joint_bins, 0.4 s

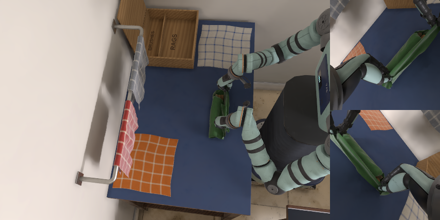R joints 30 12 -25 118 63 -136 83, 431 -80 74, -21 2 -98, 97 14 -20, 0, tips 12 33 105, 15 43 106, 4 41 105. L joints 35 25 -32 119 70 -129 94, 431 95 74, -20 -4 -98, -98 9 20, 0, tips 12 -31 105, 17 -42 105, 3 -41 104. Torso joints 237. Base. Camera 519 560 1364, 13 -37 -92, -99 -12 -9

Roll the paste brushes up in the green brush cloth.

151 136 128 100 150 130 134 0 128 128 128 128 128 128 128 128 128 145 125 135 99 148 124 122 0 128 128 128 128 128 128 128 128 128 127 128 128 128
